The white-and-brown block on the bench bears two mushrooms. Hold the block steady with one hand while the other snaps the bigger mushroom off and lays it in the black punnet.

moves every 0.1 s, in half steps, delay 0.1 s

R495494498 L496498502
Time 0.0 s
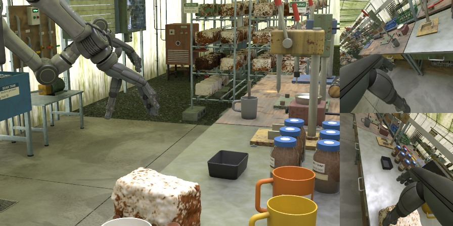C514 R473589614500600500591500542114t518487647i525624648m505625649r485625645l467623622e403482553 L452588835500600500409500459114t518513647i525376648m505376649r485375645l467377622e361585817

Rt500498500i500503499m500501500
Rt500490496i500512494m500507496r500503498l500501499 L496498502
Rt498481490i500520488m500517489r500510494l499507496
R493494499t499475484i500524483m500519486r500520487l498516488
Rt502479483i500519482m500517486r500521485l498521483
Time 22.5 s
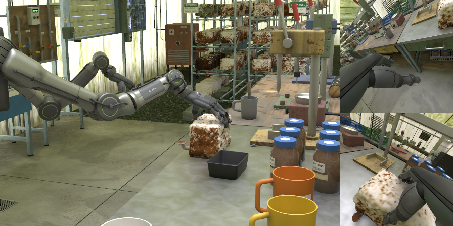C514 R545633750520597517596485475114t519492647i523637643m503625649r484624644l467626620e442601694 L452629836500600500409500458086t588451633i529348634m505346642r483357639l463373620e361627816

Lt476462476m501487488r498488490l493486486
Rt494540499i501455511m503481501r502491502l500499501 Lt485487493m500494493r499492492l496493492
Lt492496499i500496496l498496495
Rt496521502i501478508m501490501r501496501 Ll499497496
R503500501t501500500i499500500m499500500r500499500l500501499 Lt498499499i500497496m500499500l499497496
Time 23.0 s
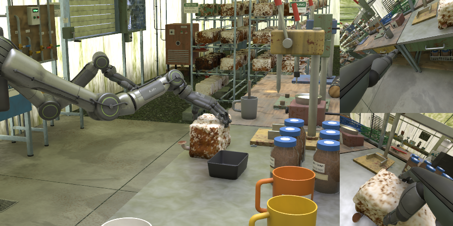C514 R545633750520597517596484475114t518492647i524637643m503625649r485624644l467627620e442601694 L452629836500600500409500459034t568377589i531332619m505318621r479328617l453358607e361627816

Rt501500500i500501499r499500500 Li500498497
R502498499t501500500i500502499m500501499r500501500 Li500500499l500497496
Ri501502499m501501499 L499498498
R499498498t501501501i501503499r500502500
R498482496t501500501i501508495m500505497r500505498l500504497 Ll499497496
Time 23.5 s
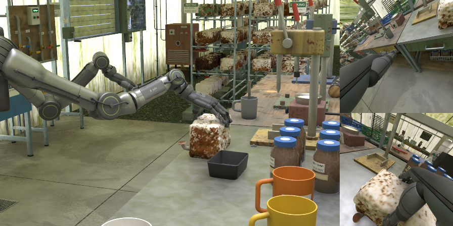C514 R546633751519597517596486476114t518488646i523637642m503627648r484626644l467626621e443600694 L452630836500600500409500459035t566376588i531329615m505317621r479327616l454357606e361627816

R498456496t500492498i501505495m501507495r500507497l500510493
R497428495500494500500t500488495i501503497m501510494r501508495l499516487
R491408491496484497500t500487493i501498499m501508494r501507495l499511491
R482416487492474493500t500494496i501496501m501504497r500504497
R475442484487464489500t499500499i501495502m501500500r500501499l500499501
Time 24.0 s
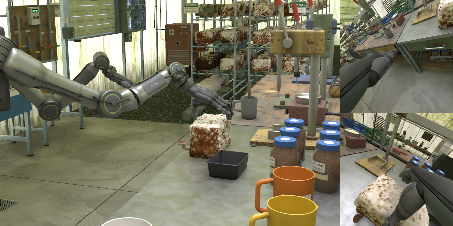C514 R545623750517597517597486482114t519474641i524641638m504638640r485636638l467639610e445599693 L452630836500600500409500459035t566376588i531329615m505317621r479327616l453357606e361627816

R472472481484460488500i501496502
R471492479484456486500i500497502m500498502l500498502
R471498479484456486500t500501500i500498502m500498502l500497502
R471500479484456486500l500497502
R469498480484456488500i500499501m500499500l500498502
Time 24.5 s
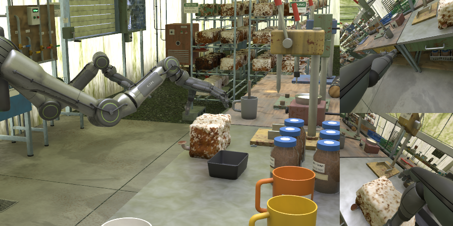C514 R541617747522597512597477509114t518476641i525636641m505637642r485636638l467636612e442606687 L452630836500600500409500459035t566376588i531329615m505317621r479327616l453357606e361627816

R469498480484456488500l500498502
R471498479484456486500
R471500479484456486500
R471500479484456486500
R469500480484456488500
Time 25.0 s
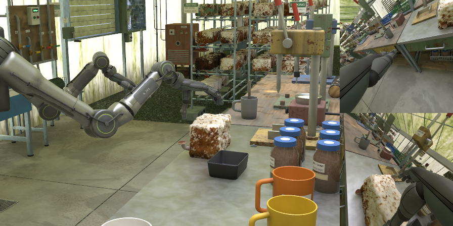C514 R535617743528596508586471542114t518476641i525636642m505636642r485636638l467633615e440614679 L452630836500600500409500459035t566376588i531329615m505317621r479327616l453357606e361627816

R471498479484456488500
R471498479484454488500
R471498479484454488500 L508498489501502497500
R470500478484456488500 L526498472502508495500
R468500479484456488500 L548498449502514492500
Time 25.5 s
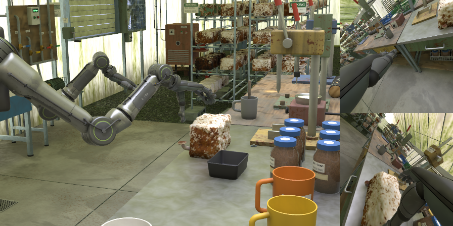C514 R530618739535593507565470570114t518476641i525636642m505636642r485636638l467633615e439618670 L452630835500600500409500459035t566376588i531329615m505317621r479327616l453357606e361627816

R470500478484456486500 L569500429503520489500
R470500478484456486500 L584500415504524486500
R471498479484456488500 L590500409504528486500
R471500479484456488500 L591500408503528485500
R471502479483456489500 L591498408503528485500
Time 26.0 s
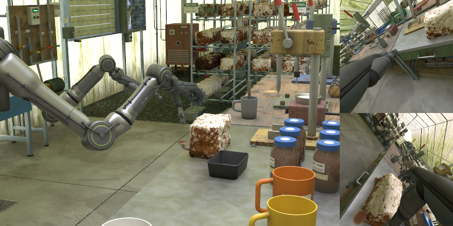C514 R523618735543590508533476591114t518476641i525636642m505636642r485636638l467633615e439620661 L469630820508600502404508474035t566376588i531329615m505317621r479327616l453357606e371626802

R471508479483456489500 L591500408502526483500
R471514479484456488500 L590500409502526483500
R471522479484456488500 L590500409502528483500
R471530479484456486500 L590500409504528482500
R471538479484456486500 L591498408504528482500
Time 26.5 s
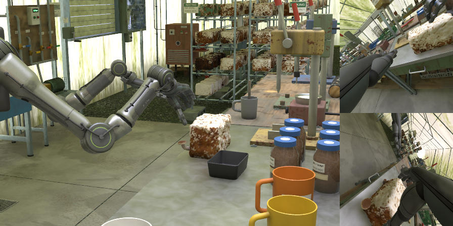C514 R518620731548587512501486599114t518476641i525636642m505636642r485636638l467633615e440621654 L488630801518598501402518493035t566376588i531329615m505317621r479327616l453357606e380622790

R469544480484456486500 L591500411504526482500
R469546480483454489500 L591500411503526485500
R471546479483456489500 L591500411503526485500
R471546479483456489500 L591500411502528483500
R471546479484456486500 L591498411502528483500
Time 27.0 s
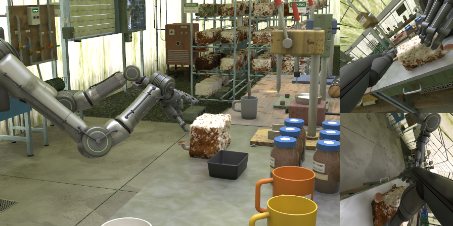C514 R513629727551584517471498596114t518476641i525636642m505636642r485636638l467633615e438623651 L506631784527596500404527511035t566376588i531329615m505317621r479327616l453357606e388616783

R472540481484458488500 L584502419502526483500
R476534485487464489500 L571506430501522486500
R483526489490474494500 L551524450501514488500
R488514495494486497500 L528544472
L509558491
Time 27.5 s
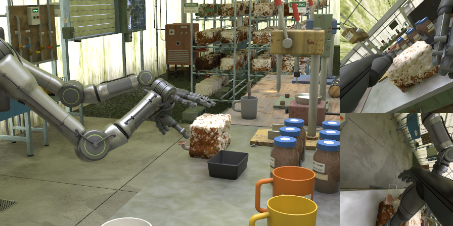C514 R508637723553581523446511584114t518476641i525636642m505636642r485636638l467633615e436625649 L524632768536593496411535528035t566376588i531329615m505317621r479327616l453357606e398603778

L498562501
L495556503
L495550503
L496542500
L494542501m500501501
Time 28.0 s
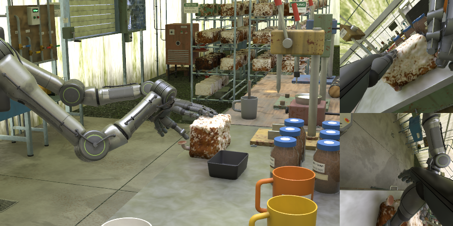C514 R508638723553582524445512582114t518476641i525636642m505636642r485636638l467633615e436625649 L526644766538592495412537528036t566376588i531328614m505316620r479327616l453357606e398603777

L492542502t499500501i501502502r500501501
L492538502t499500502i501502503
Lt499501503i501502503m501504504l500498497
Lt501502504i501505507m501505505r500503503l500498497
Li501505506m501506506l500498496
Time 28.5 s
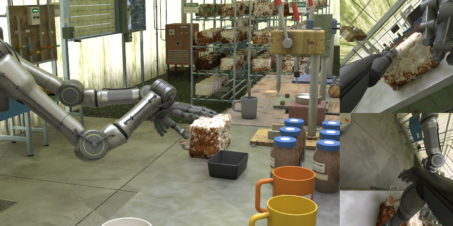C514 R507638723553582524445512582114t518476641i525636642m505636642r485636638l467633615e436625649 L526646766542590494414542527036t565374585i531326610m505314617r479326614l453355603e398603777

Li501506507m501504505r500503504
Lt502503505i502506507m501506508l499498496
Lt502504505i502507508m501507509r501504505l499498496
R501500502 Lt502504506i501508509m501506507l499497495
R502502504 Lt499503506i501508510m501507508l499496493
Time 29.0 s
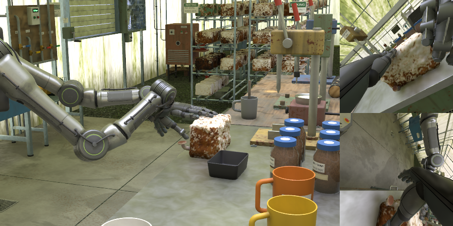C514 R507638723553582524445512582114t518476641i525636642m505636642r485636638l467633615e436625649 L526646766543590493414543527036t566375586i532327612m505315619r479327615l453354603e397604777

Lt503505506i501508510r500504504l499497495
Lt499503506m501507508r500504504l500498498
Lt502505506i501509509
Lt501505506i501509510m500507508l500498498
Lt501505506i501508508
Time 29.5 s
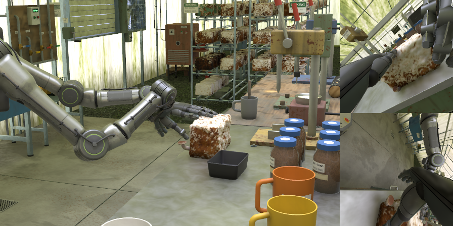C514 R508638723553582524445512582114t518476641i525636642m505636642r485636638l467633615e436625649 L526645766543590492414543527035t566376588i532328614m505317620r479328616l452352600e397604777

R501500502i500498501m500499501r500500501l500499501 L488534504508502514500t500504506m500507508
R506508503t500504502i500494503m500496503r500496503l500495503 Lt502504506i501508508
R514520506t500507504i500491505m500492505r500492505l500492506 Lt500503506m501507507l500500499
R519528506t500510506i500490506m500490506r500490506l500491506 L489536506m501506506
R522530507t500510505i500489505m500489504r500489504l500492506 Lt502504505i501508508m501506506r500502503
